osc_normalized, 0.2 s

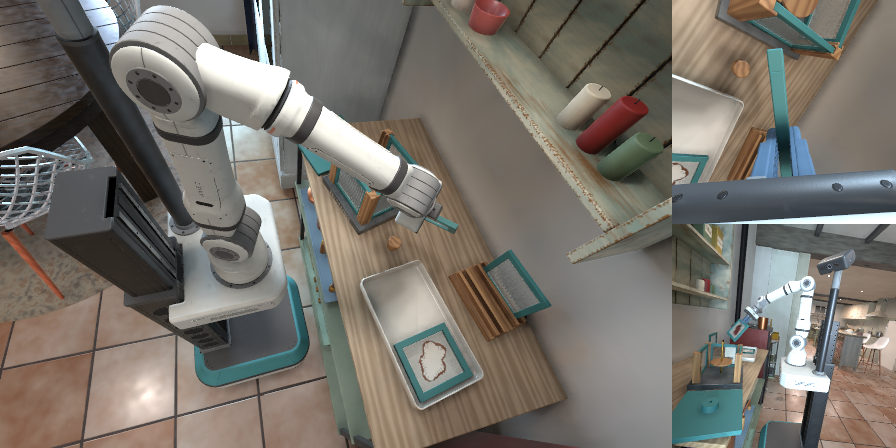R 490 -73 317, 53 25 -81, 58 60 56, 11. Base. Camera 124 -370 880, 24 46 -86, 96 -27 13

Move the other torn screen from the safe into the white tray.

[-0.007, -0.209, -0.200, 0.098, -0.055, -0.193, 0.99, 0.000, 0.000, 0.000]
